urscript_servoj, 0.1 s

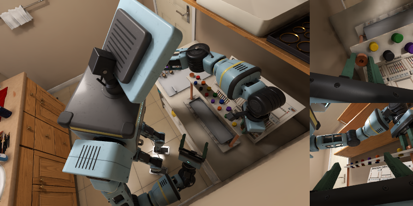R joints 19 29 -35 103 -9 58 -142, 356 -74 195, 18 71 68, 93 -35 13, 99. L joints 116 -1 -89 55 96 -96 57, 555 -27 270, 0 0 -100, 1 100 0, 26. Torso joints 475. Base. Camera 339 -307 906, -24 51 -82, 97 14 -20
servoj([0.3232, 0.5008, -0.6153, 1.8035, -0.1540, 1.0066, -2.4796]) # right
rq_move(24) # right
servoj([2.0184, -0.0254, -1.5495, 0.9685, 1.6838, -1.6689, 0.9951]) # left
rq_move(195) # left
set_torso([0.475])
set_base([0.000, 0.000, 0.0000])

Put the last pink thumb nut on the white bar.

servoj([2.0069, -0.0246, -1.5313, 0.9747, 1.6645, -1.6774, 0.5168]) # left
rq_move(255) # left
